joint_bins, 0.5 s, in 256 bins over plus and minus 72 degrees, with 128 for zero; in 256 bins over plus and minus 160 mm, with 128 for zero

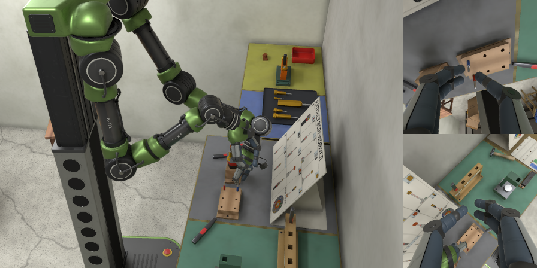R joints -14 -5 129 -7 -73 140, 522 -198 1173, 37 -44 -82, -77 -64 0, 11, tips 0 -12 146, 12 17 146, -12 14 146. L joints -23 25 58 42 -97 86, 492 -39 953, -18 3 -98, -50 -86 7, 18, tips 0 18 145, 12 -17 146, -12 -17 146. Torso joints 832. Base. Camera 424 -1361 2223, -4 78 -62, 100 4 -2

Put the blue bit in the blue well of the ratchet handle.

128 128 128 128 128 128 22 128 128 128 128 128 128 128 128 128 128 133 108 127 139 118 36 128 128 128 128 128 128 128 128 128 128 128 128 128
